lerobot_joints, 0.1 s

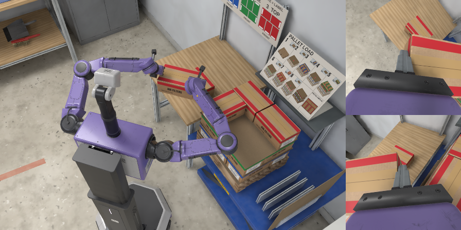R joints 127 73 72 123 49 74 34, 564 -272 388, 79 6 -62, 5 -100 -4, 0. L joints 116 14 87 90 50 97 48, 564 -43 386, 61 -6 -79, -4 -100 5, 0. Torso joints 682. Base. Camera -636 -541 1705, 56 20 -80, 32 -95 -2
{"right_j1.pos": 127.0, "right_j2.pos": 73.4, "right_j3.pos": 71.6, "right_j4.pos": 122.8, "right_j5.pos": 48.9, "right_j6.pos": 73.8, "right_j7.pos": 33.8, "right_grip.pos": 0, "left_j1.pos": 115.7, "left_j2.pos": 14.0, "left_j3.pos": 86.8, "left_j4.pos": 90.4, "left_j5.pos": 49.5, "left_j6.pos": 96.6, "left_j7.pos": 47.9, "left_grip.pos": 0, "t1.pos": 682.0, "forward.pos": 0.0, "left.pos": 0.0, "turn_left.pos": 0.0}

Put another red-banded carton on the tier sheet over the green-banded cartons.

{"right_j1.pos": 127.1, "right_j2.pos": 72.8, "right_j3.pos": 71.7, "right_j4.pos": 123.1, "right_j5.pos": 48.8, "right_j6.pos": 73.9, "right_j7.pos": 34.3, "right_grip.pos": 0, "left_j1.pos": 115.8, "left_j2.pos": 13.5, "left_j3.pos": 87.0, "left_j4.pos": 90.3, "left_j5.pos": 49.6, "left_j6.pos": 96.6, "left_j7.pos": 48.2, "left_grip.pos": 1, "t1.pos": 682.1, "forward.pos": -0.1, "left.pos": 0.0, "turn_left.pos": -1.5}
